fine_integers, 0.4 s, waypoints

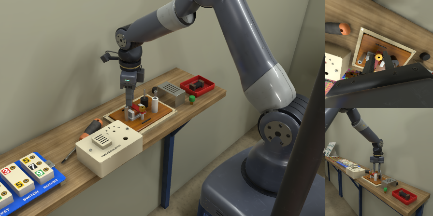R 560 101 67, 1 1 -100, 73 -68 0, 27. Base. Camera -242 671 720, 61 -55 -57, -64 -76 4
56001,10083,6655,-28747,-12452,-184,2744,0,0,0

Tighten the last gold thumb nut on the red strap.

55992,10073,6622,-19833,-24366,-128,2744,76,10,0
